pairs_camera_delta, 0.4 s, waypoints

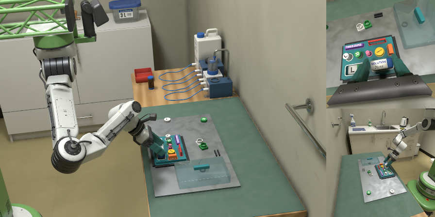R -9 159 1809, 69 60 41, 12 46 -88, 63. Base. Camera 1861, -7 -88 -47

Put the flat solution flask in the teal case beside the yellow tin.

position x=+0 y=+9 z=+5 rotation rx=-0.1 ry=-0.2 rz=+0.1 grip=-3 | base forward=+0 left=+0 turn_left=+0.0
